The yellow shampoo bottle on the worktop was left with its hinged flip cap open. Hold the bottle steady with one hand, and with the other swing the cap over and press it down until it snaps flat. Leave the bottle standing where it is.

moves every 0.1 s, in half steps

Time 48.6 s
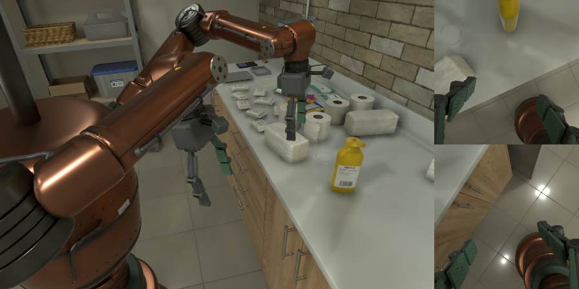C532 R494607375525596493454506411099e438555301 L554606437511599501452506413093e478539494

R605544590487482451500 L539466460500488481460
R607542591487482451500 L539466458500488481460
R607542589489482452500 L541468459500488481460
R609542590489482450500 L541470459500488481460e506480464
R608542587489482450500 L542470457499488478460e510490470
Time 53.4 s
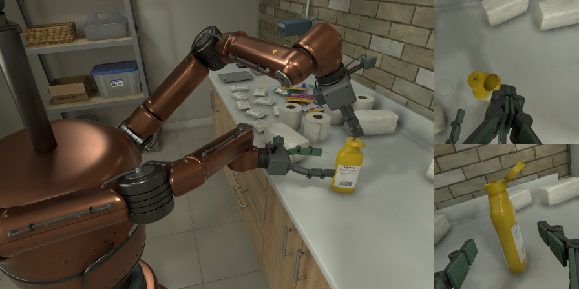C532 R574634426599516503503500400099e455598359 L584595407552585510485520403000e492552468

Re515522480 L498498499e508550494
Re515522482 Le507548492
Re515524482 Le508548490
Re515524482 L498498499e510550489
Re515526482 Le510552489
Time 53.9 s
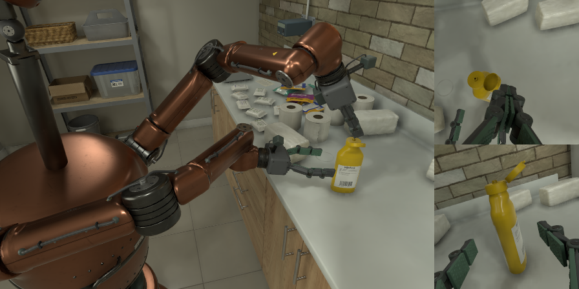C532 R574634426599516503503500400099e458602355 L584595407552585510485520403000e494562467

Re517528482 Le513552487
Re514528484 Le511552487
Re516530484 Le513552485
Re515530486 Le512550483
Re515530486 Le512550483
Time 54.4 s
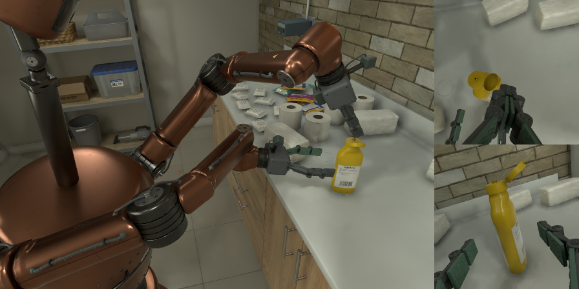C532 R574634426599516503503500400099e461608352 L584595407552585510485520403000e496572465

Re515530486 Le513550481
R498500499e515530486 Le513550479
Re515532488 L498500499e514550477
Re515534488 Le517552476
Re515534488 Le517552476
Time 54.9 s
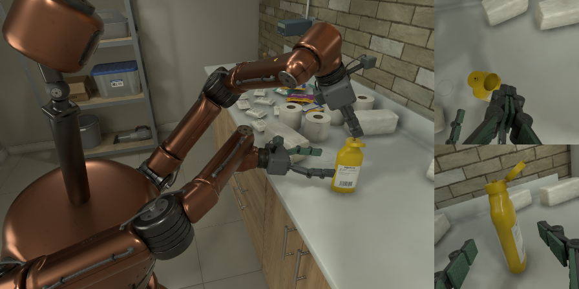C532 R574634426599516503503500400099e464613350 L584595407552585510485520403000e499581461

Re514534490 Le515550473
Re513532492 Le513544475
R498500499e511528493 L498500499e512538477
Re508524494 Le509532480
Re508520494 L499500497e508526482
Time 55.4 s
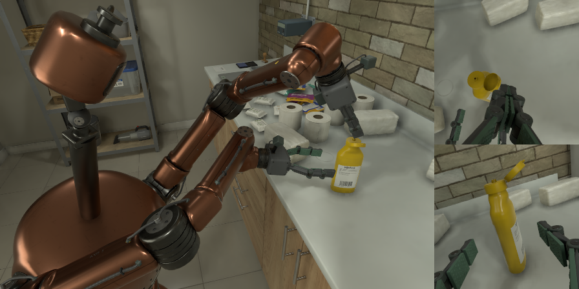C532 R574634426599516503503500400099e466619348 L584595407552585510485520403000e501590457

R500500500e508518496 Le508522484
Re503512497 L501502498
hold
hold
hold
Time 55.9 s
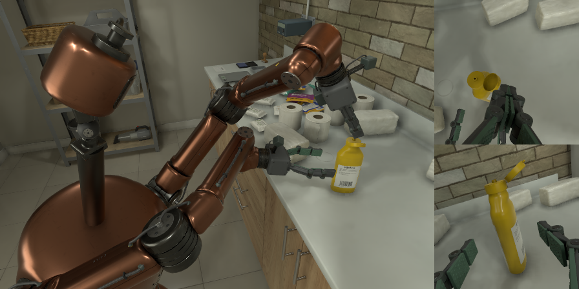C532 R574634426599516503503500400099e467621347 L584595407552585510485521403000e502593454

hold
hold
R513502500 L503510497
R530500499502502501490 L506518496
R551502500 L512530496
R567502501502502501477 L518540498
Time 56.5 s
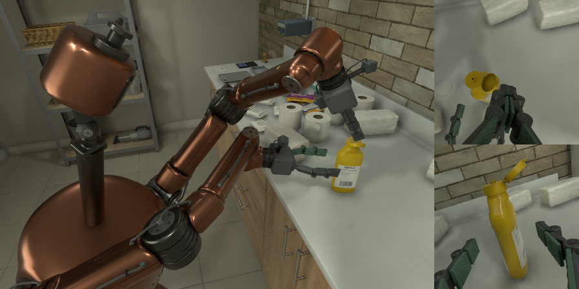C532 R579634426599516502502500400091e467622350 L585598407552585510485521403000e503594455

R577502503500502500500 L520546498
R580502502500502500474 L522548499
R570502500 L519548500
R553504499501502498468 L520546503
R534506499 L516542503
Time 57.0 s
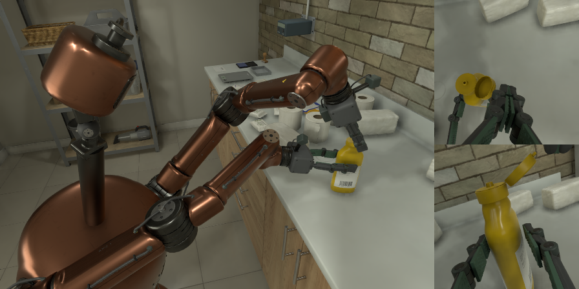C532 R592635427599517501501500400052e463629365 L589607407552585510485521403000e505597458

L514534503
hold
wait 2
R501500498500500500491
hold
hold
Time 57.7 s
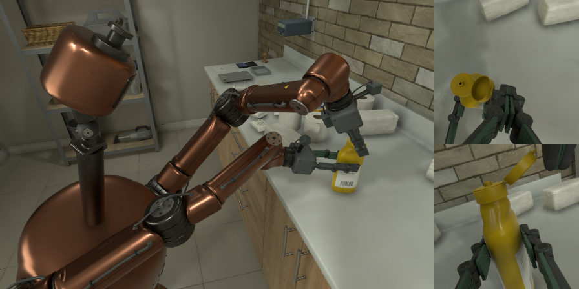C532 R594635427599516501501501400045e461631370 L591610407552585510485521403000e506599460

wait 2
L505486510501498498500
L509474522500496500500
L513462532496494505500
L511460537492494512500
L509466541490494516500
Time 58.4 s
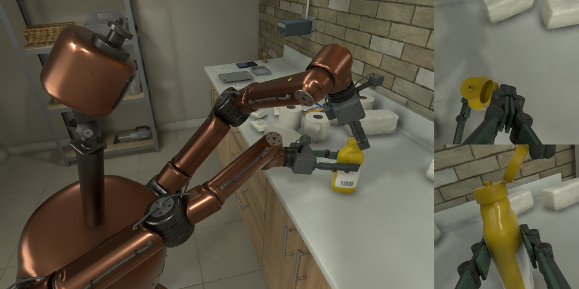C532 R594635427599516501501501400045e461631370 L592606411550586510487519403000e506597458

L509474543488496517500
L507480542487498519500
R498500499 L507488542487498519500
L508494545487498519500
L508500545487498519500
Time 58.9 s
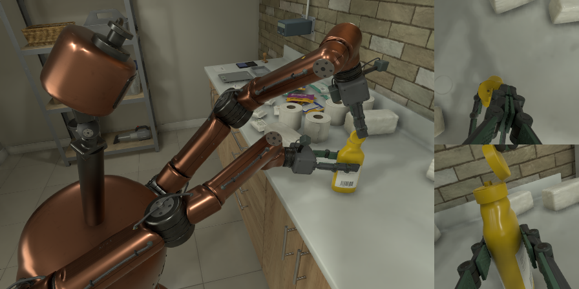C532 R594635427599516501500501400045e462631370 L594603419539592503487509401000e506596452

L509510549487498519500
L507518547487500519500
L506528534491500514500
L504534520
L503536509
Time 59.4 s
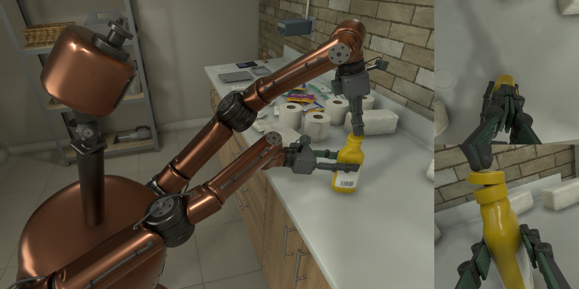C532 R594635427599516501500501400045e462631370 L596606427528596496487500401000e509597449

L503534505
L503530503
L506530502
hold
hold
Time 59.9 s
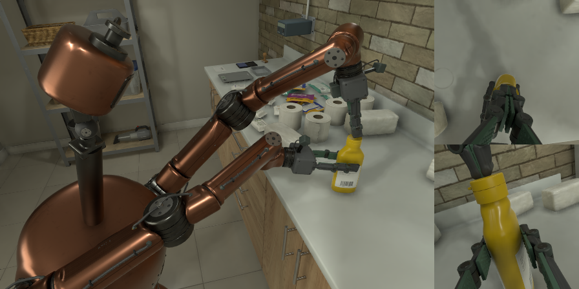C532 R594635426599515501500501400045e461631370 L595607427529596496487500401000e508598452

hold
L504504501e503506491
R500500500499500502519 L500480500500500500500e499498472
L496452499500500494500
R498498499500500500534 L489422501498500487510e493478453
R485488501 L475400500498500480515e484474473
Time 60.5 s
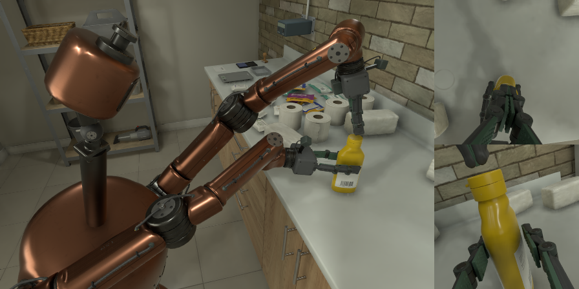C532 R594636426599516500500500400057e462631370 L596603427530595496487500401000e508597448

R468486500501500498533e515474456 L468398500497500478530e477478499
R445488500e514450427 L470412501498500476500
R418490500500500500522e512428413 L473424504497500478533
R389486498 L474436502498500480500
R372484493 L478450501499500483525
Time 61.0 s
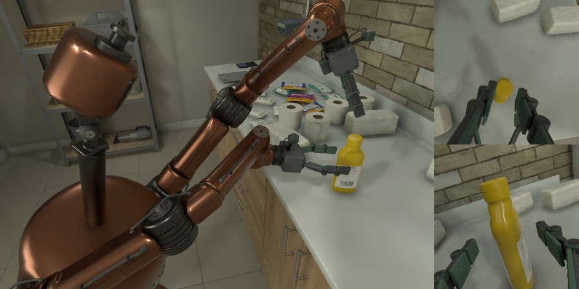C532 R583633427599515501501501400096e464622358 L590586428544590494487500401039e504593450

R376484492 L485468499
R392486495 L493482502
R425490498 L496490501
R456492498
hold
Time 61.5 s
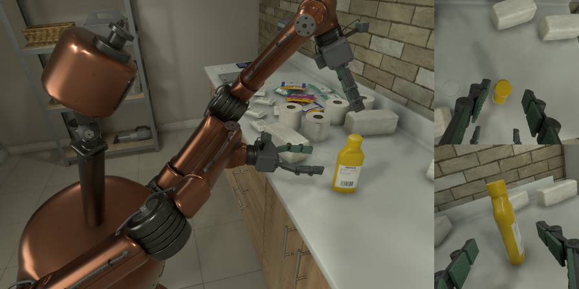C532 R565631426599515501501501400096e462611347 L588582428548588494487500401055e502593452

hold
hold
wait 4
R497498501
hold
hold
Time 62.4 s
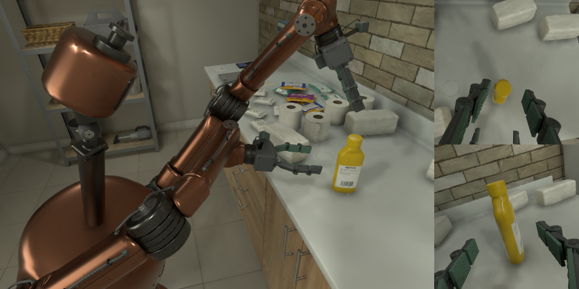C532 R564630426599516500500501400096e462610347 L588582428548588494487500401055e502592452

hold
hold
hold
hold
hold
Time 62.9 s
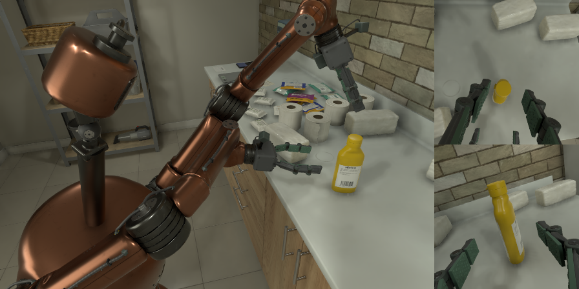C532 R564630426599516500500500400096e462610347 L588582428548588494487500401055e502593452

hold
hold
hold
hold
hold
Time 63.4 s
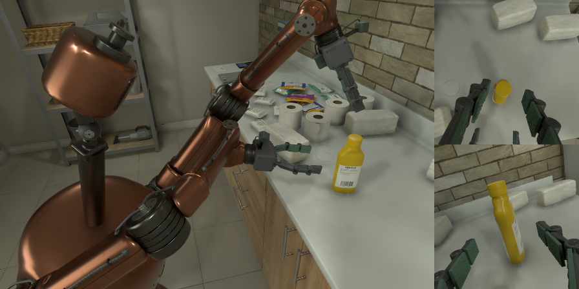C532 R564630426599516500500500400096e462610347 L588582428548588494487500401055e502593452

done
